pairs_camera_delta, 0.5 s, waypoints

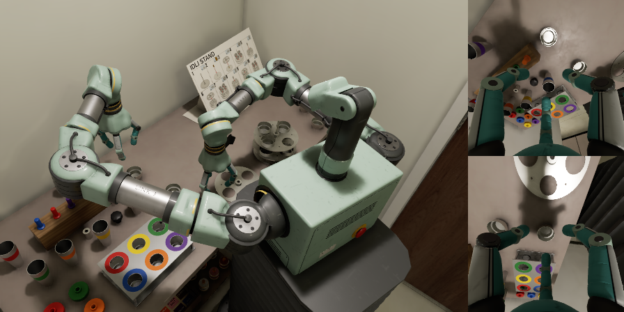R -60 82 1073, -4 69 72, 48 65 -59, 62, tips 0 -39 146, 34 19 147, -34 19 146. L -345 -27 1057, -4 69 72, 73 -47 50, 62, tips 0 39 147, 34 -20 147, -34 -19 147. Base. Camera 969, 4 -69 -72

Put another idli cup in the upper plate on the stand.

R: position x=-23 y=+53 z=+8 grip=+12 thumb thumb_x=+0 thumb_y=-6 thumb_z=+0 index index_x=+5 index_y=+3 index_z=+0 middle middle_x=-5 middle_y=+3 middle_z=+0 | L: position x=-45 y=+68 z=-29 rotation rx=+2.3 ry=-5.5 rz=-6.5 grip=-17 thumb thumb_x=+0 thumb_y=-9 thumb_z=-1 index index_x=-10 index_y=+6 index_z=-2 middle middle_x=+10 middle_y=+5 middle_z=-2 | base forward=+0 left=+0 turn_left=+0.0
